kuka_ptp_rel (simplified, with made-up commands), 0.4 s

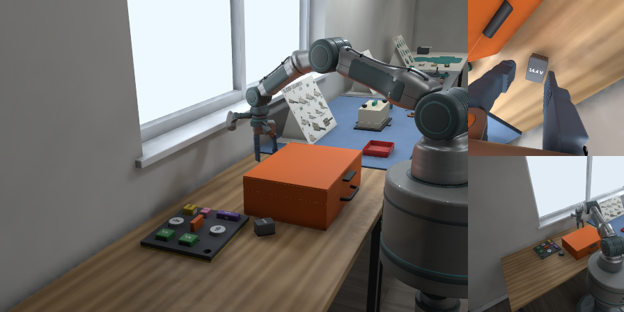R joints 13 67 56 0 56 36, 740 -170 77, 1 0 -100, 76 65 0, 53. Torso joints 251. Base. Camera -247 1276 685, 58 -75 -32, -80 -60 -3

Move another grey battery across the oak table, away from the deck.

PTP_REL {A1 -0.16, A2 0.01, A3 0.07, A4 -0.01, A5 -0.08, A6 0.16}
